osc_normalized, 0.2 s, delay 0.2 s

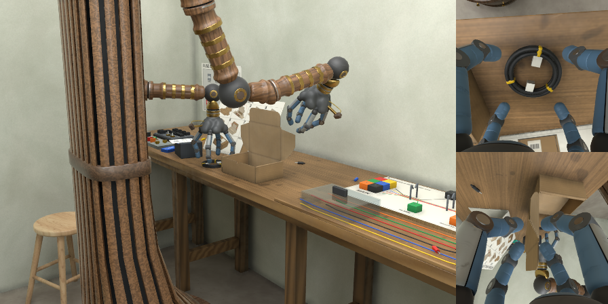R 627 -117 230, -14 58 -81, -85 34 39, 44, tips 0 -32 179, 32 0 179, 0 32 179, -32 0 179. L 457 273 46, 0 0 -100, -71 71 0, 126, tips 0 73 179, 73 0 179, 0 -72 179, -73 0 179. Base. Camera -645 -1663 594, 51 83 -23, 85 -52 -1

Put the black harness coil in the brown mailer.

[0.000, 0.000, 0.000, 0.000, 0.000, 0.000, 0.54, 0.000, 0.000, 0.000, 0.000, 0.000, 0.000, 0.000, 0.000, 0.000, 0.000, 0.000, 0.000, -0.002, 0.000, -0.056, 0.000, 0.000, 0.000, -0.29, 0.000, 0.000, 0.000, 0.000, 0.000, 0.000, 0.000, 0.000, 0.000, 0.000, 0.000, 0.000, 0.000, 0.000, 0.000]
